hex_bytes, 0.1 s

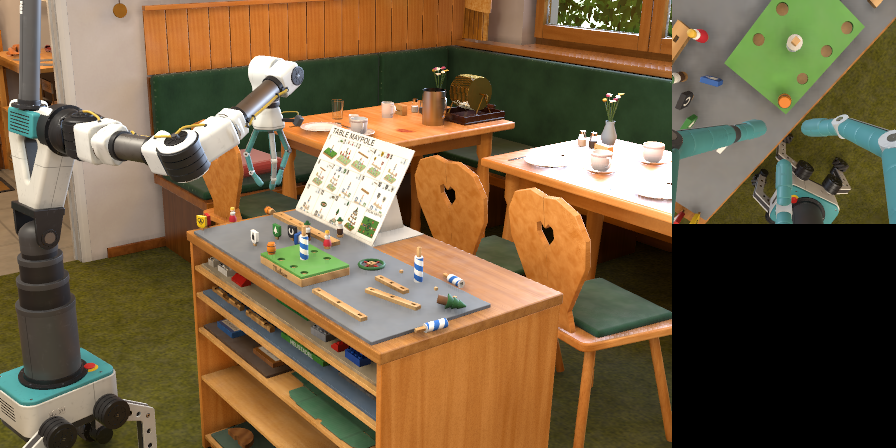R -175 630 2188, 0 100 0, -71 0 -71, 37, tips 0 -25 199, 22 12 199, -22 13 199. Base. Camera 1628, 0 32 95, 100 0 0

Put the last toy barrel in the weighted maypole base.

800800800800800800C968008008008008008008008008008027FE805
